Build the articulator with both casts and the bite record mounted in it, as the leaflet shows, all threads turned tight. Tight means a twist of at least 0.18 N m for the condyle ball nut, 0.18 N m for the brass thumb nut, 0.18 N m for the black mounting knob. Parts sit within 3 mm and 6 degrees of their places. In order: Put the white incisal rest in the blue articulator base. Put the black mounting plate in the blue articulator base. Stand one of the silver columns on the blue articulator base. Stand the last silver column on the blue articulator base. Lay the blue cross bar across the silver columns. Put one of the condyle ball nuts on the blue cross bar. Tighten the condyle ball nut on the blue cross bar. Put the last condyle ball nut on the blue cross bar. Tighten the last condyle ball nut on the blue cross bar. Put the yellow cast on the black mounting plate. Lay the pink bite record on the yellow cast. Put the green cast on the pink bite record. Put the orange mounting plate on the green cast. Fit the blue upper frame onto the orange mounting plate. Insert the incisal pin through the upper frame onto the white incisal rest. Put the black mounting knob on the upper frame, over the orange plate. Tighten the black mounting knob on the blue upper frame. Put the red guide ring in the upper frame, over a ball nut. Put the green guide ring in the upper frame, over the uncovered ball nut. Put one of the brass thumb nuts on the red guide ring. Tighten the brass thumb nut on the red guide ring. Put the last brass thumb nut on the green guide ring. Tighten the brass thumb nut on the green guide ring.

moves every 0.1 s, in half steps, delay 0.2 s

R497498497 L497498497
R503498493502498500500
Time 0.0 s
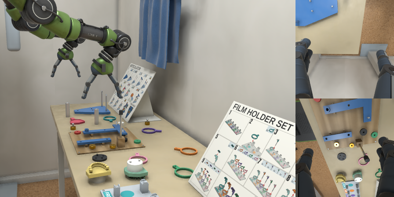C512 R456565573500600500596500529126t500425646i512574647m488574647e408483527 L384565706500600500404500471126t500575645i512426647m488426647e355491640

R517498486507494496500
R543496470518486490500
R567494451527478482500
R581488431530470477500 L499496496
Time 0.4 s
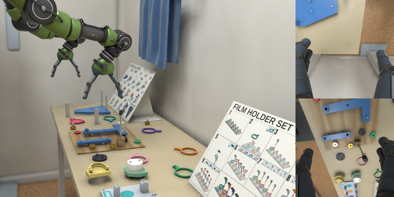C512 R458565572501600502595498531126t500425646i512574647m488574647e408483526 L384565706500600500404500471126t500575645i512426647m488426647e355491640

R579482420528468476500
R565480423522470479500
R544484439515476484500
R523490464508486490500
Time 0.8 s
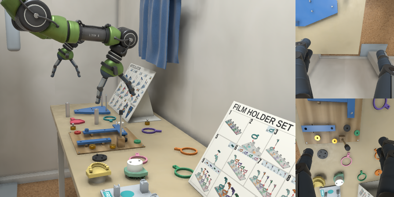C512 R472563561512597521587480545126t500425646i512574647m488574647e407489516 L384565706500600500404500471126t500575645i512426647m488426647e355491639

hold
hold
hold
hold
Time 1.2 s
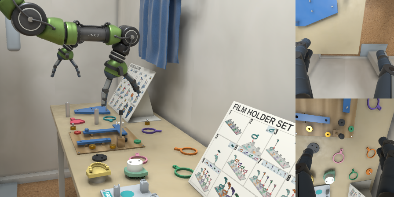C512 R477562556515595527581473551126t500425646i512574647m488574647e406492511 L384565706500600500404500471126t500575645i512426647m488426647e355491640

hold
hold
hold
R497496495
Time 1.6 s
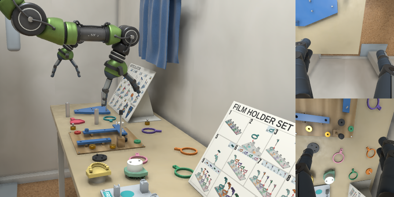C512 R477562556515595527581472551126t500425646i512574647m488574647e406492511 L384565706500600500404500471126t500575645i512426647m488426647e355491640

hold
hold
hold
R500496490502498498500 Lt500499500i500501500m500501500
R515488458506486490500 L500496498500506500500t500491500i500509500m500509500
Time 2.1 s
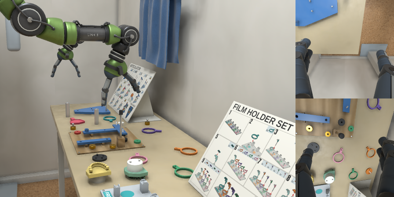C512 R477561555515595527581472551126t500425646i512574647m488574647e406492510 L384565706500600500404500471126t500575645i512426647m488426647e355491640

R532476420512472481500 L497496497500512500500t500488500i500512500m500512500
R536466390513462475500 L497496497500512500500t500489500i500511500m500511500
R529462377509460474500 Lt500489500i500511500m500511500
R516462374503460477500 Lt500489500i500511500m500511500
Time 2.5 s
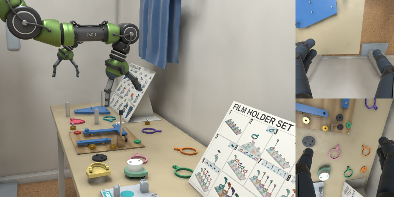C512 R481559547519592533573464558126t500425646i512574647m488574647e404495506 L384565706500600499403500475112t500565646i512436647m488436647e355491639

R506462376499462478500 Lt500489500i500511500m500511500
R494462377496462480500 Lt500489500i500511500m500511500
R484462379494464481500 Lt500489500i500511500m500511500
R474462379490466484500 L500498498t500489500i500511500m500511500
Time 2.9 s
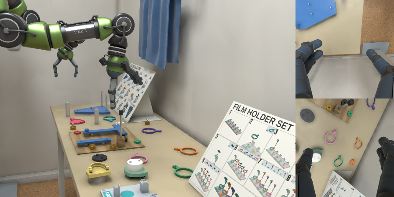C512 R484552525523588541551453572126t500425646i512574647m488574647e397501496 L383565706500600499403500477086t500552646i512449647m488449647e355492639

R466462380487468486500 Lt500489500i500511500m500511500
R458462382483470489500 Lt500489500i500512500m500512500
R453462385484470491500 Lt500497499i500502499m500502499
R445464389482472494500 Lt500488497i500509498m500509498
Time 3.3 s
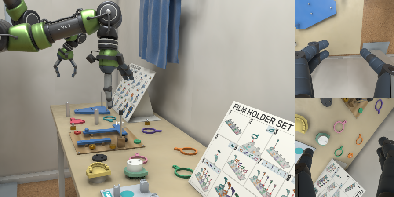C512 R479545503523589541530454584126t500425646i512574647m488574647e389505489 L384565706500600499403500477060t500539646i512462647m488462647e355492639

R440464392481474496500 Lt500498500i500501500m500501500
R435464395479476498500 Lt500490498i500509499m500509499
R429462399478478501500 Lt500500501i500502501m500502501
R426462401476478501500 Lt500493499i500506499m500506499
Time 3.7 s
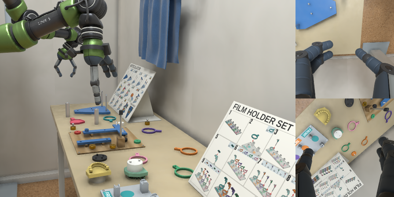C512 R470538483520592534513463592126t500425646i512574647m488574647e380508484 L384565706500600499403500477045t500531645i512469646m488469646e355492639

R421462407476480503500 Lt500503502i500499501m500499501
R418462411477480505500 Lt500503501
R414462414477482509500
R409460419478484511500
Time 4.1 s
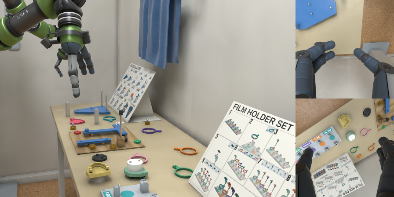C512 R456532466515596523500476597126t500425646i512574647m488574647e371510483 L384565706500600499403500477038t500528645i512472646m488472646e355492639

R408458424476486511500
R405458430476486513500
R408460436478488513500
R421466445482490512500
